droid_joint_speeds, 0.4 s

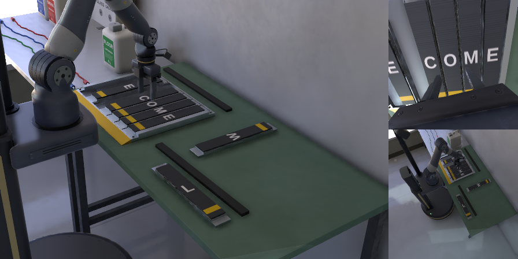R joints -11 39 104 0 37 2, 437 72 81, 0 0 -100, 15 -99 0, 59. Torso joints 556. Base. Camera -512 -1577 1026, 50 71 -50, 82 -57 2

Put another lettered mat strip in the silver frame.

[0.70, -0.13, 0.28, 0.00, -0.16, -1.39, 0.46, 0.000, 0.000, 0.000, 0.000]
